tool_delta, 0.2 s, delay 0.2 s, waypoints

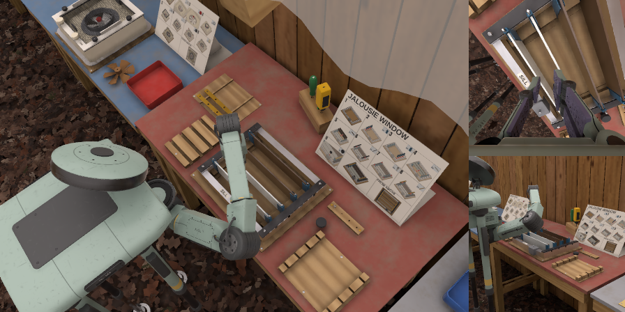R -158 1353 807, -1 100 2, 99 0 17, 23. Base. Camera 1520, -11 85 52, 99 12 0

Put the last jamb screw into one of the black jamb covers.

R449588510499500500500 B500500500
